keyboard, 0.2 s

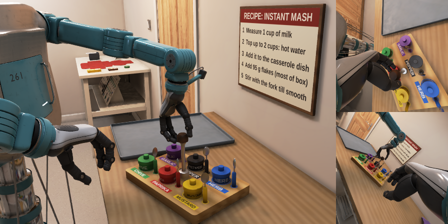R -157 297 568, 24 94 25, 65 -34 68, 28, tips 15 26 125, 24 68 125, 6 69 125. L 25 364 894, 35 88 -32, 75 -47 -48, 38, tips 15 -21 124, 24 -74 125, 6 -74 125. Base. Camera 530, -1 31 95, 100 5 0

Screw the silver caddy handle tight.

R> x1 L> d1 q10 thumb 0 1 0
